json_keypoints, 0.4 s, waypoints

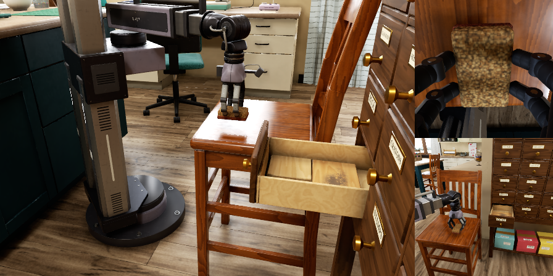R 199 -537 687, 0 0 -100, -71 -70 0, 51, tips 18 -34 146, 18 33 146, -18 33 146, -18 -34 146. Camera -382 -1395 1069, 45 79 -42, 87 -50 -1
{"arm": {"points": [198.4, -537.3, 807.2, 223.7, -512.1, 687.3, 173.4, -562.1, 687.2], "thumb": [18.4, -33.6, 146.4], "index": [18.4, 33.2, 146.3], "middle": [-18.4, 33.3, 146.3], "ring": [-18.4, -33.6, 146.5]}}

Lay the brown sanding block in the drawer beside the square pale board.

{"arm": {"points": [198.4, -537.3, 863.8, 218.4, -517.5, 743.9, 178.9, -556.7, 743.8], "thumb": [18.4, -23.4, 144.3], "index": [18.4, 18.1, 143.2], "middle": [-18.4, 18.1, 143.1], "ring": [-18.4, -18.4, 143.4]}}
